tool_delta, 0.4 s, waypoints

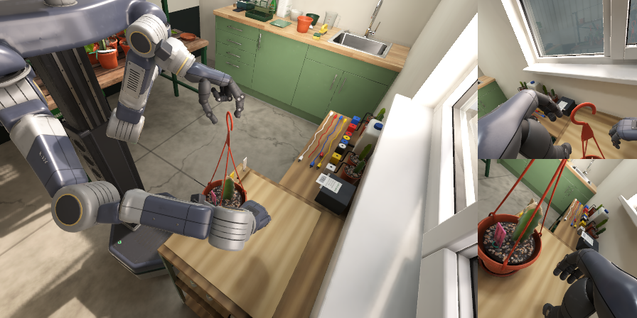R 67 585 284, 1 100 0, 56 0 83, 48, tips 15 15 124, 21 78 125, 4 79 125, -12 79 122, -28 81 110. L -4 337 460, 31 89 -34, -93 22 -29, 44, tips 15 -17 124, 23 -76 126, 7 -76 125, -10 -40 64, -21 -38 57. Base. Camera 769, 6 73 68, 100 -9 0

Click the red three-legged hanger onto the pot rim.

R500500500500500500499t500500500i500501500m500501500r500500500l500500500 L450476456500500500501t500500500i501499500m500500500r500500502l500500501 B500500500
